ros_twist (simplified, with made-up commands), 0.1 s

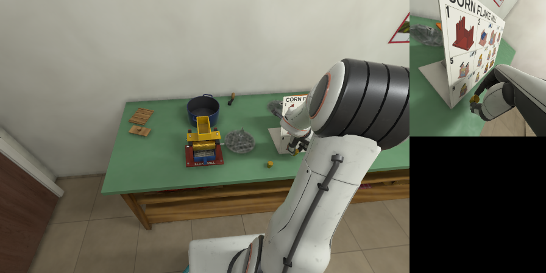R 526 -320 63, 0 0 -100, 32 -95 0, 9, tips 21 45 176, 23 87 177, 9 64 89, -14 60 79, -31 59 72. Base. Head -5 48. Camera 20 148 767, 67 -6 -74, -9 -100 0

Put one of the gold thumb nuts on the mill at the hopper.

twist: {linear: {x: 0.020, y: 0.125, z: 0.121}, angular: {x: -0.01, y: -0.01, z: 0.48}}
gripper: {position: 0.000}
thumb: {thumb_x: 0.000, thumb_y: 0.000, thumb_z: 0.000}
index: {index_x: 0.000, index_y: 0.000, index_z: 0.000}
middle: {middle_x: 0.000, middle_y: 0.000, middle_z: 0.000}
ring: {ring_x: 0.000, ring_y: 0.000, ring_z: 0.000}
little: {little_x: 0.000, little_y: 0.000, little_z: 0.000}
cmd_vel: {linear: {x: 0.000, y: 0.000}, angular: {z: 0.00}}
head: {pan: 0.00, tilt: 0.00}
